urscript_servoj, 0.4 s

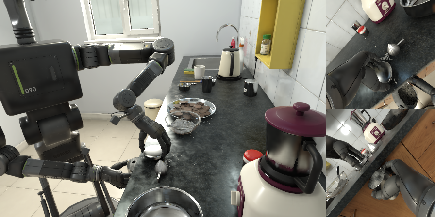R joints 11 1 -57 75 -137 -8 -126, 364 221 854, 3 100 -9, 100 -3 0, 68, tips 15 6 124, 21 88 125, 4 89 125, -12 89 121, -28 89 109. L joints 92 55 -118 124 -141 82 -64, 415 274 933, 0 0 -100, -82 -57 0, 72, tips 14 -2 124, 22 -89 125, 4 -89 125, -13 -82 121, -28 -84 109. Torso joints 369. Camera 980 -40 1410, -76 50 -42, 57 82 -6
servoj([0.1876, 0.0172, -1.0021, 1.3026, -2.3862, -0.1348, -2.2045]) # right
rq_move(75) # right
set_thumb([0.015, 0.006, 0.124]) # right
set_index([0.021, 0.088, 0.125]) # right
set_middle([0.004, 0.089, 0.125]) # right
set_ring([-0.012, 0.089, 0.121]) # right
set_little([-0.028, 0.089, 0.109]) # right
servoj([1.6072, 0.9627, -2.0588, 2.1649, -2.4532, 1.4272, -1.1132]) # left
rq_move(65) # left
set_thumb([0.014, -0.002, 0.124]) # left
set_index([0.022, -0.089, 0.125]) # left
set_middle([0.004, -0.089, 0.125]) # left
set_ring([-0.013, -0.082, 0.121]) # left
set_little([-0.028, -0.084, 0.109]) # left
set_torso([0.369])

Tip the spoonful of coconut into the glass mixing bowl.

servoj([0.1870, 0.0192, -1.0022, 1.3051, -2.3858, -0.1348, -2.2039]) # right
rq_move(114) # right
set_thumb([0.016, 0.028, 0.122]) # right
set_index([0.020, 0.077, 0.125]) # right
set_middle([0.004, 0.083, 0.124]) # right
set_ring([-0.012, 0.086, 0.121]) # right
set_little([-0.028, 0.090, 0.109]) # right
servoj([1.6238, 1.0001, -2.0485, 1.9906, -2.4323, 1.2903, -1.2709]) # left
rq_move(104) # left
set_thumb([0.016, -0.034, 0.122]) # left
set_index([0.021, -0.071, 0.124]) # left
set_middle([0.004, -0.080, 0.125]) # left
set_ring([-0.013, -0.079, 0.121]) # left
